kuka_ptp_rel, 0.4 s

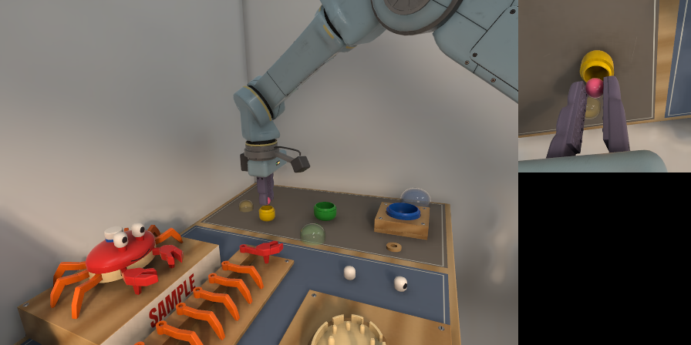R joints 13 46 -7 77 -13 68 -40, 645 -175 52, 0 0 -100, 0 100 0, 17. Torso joints 396. Camera 347 394 303, 45 -84 -29, -89 -46 -6

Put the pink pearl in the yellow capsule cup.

PTP_REL {A1 0.04, A2 0.61, A3 0.10, A4 0.47, A5 0.48, A6 -1.32, A7 0.38}
GRIP(15.0)
